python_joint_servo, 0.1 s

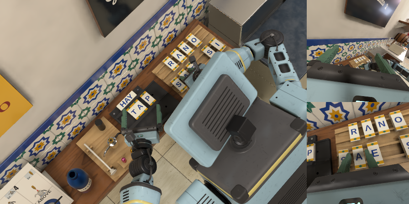R joints 93 42 -75 126 -145 92 78, 526 -160 47, 66 -2 -75, -2 -100 1, 42. L joints 34 128 19 140 0 -7 -38, 429 153 405, 72 -68 -12, -68 -73 10, 110. Torso joints 408. Base. Camera -101 394 1887, 33 -18 -93, -72 -69 -12
right.servo_j([1.628, 0.732, -1.310, 2.200, -2.532, 1.601, 1.355])
right.gripper.move(0.042)
left.servo_j([0.599, 2.226, 0.338, 2.436, -0.006, -0.124, -0.666])
left.gripper.move(0.110)
torso.move(0.408)
base.move(0.000, 0.000, 0.000)

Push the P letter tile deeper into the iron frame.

right.servo_j([1.607, 0.733, -1.322, 2.187, -2.560, 1.578, 1.354])
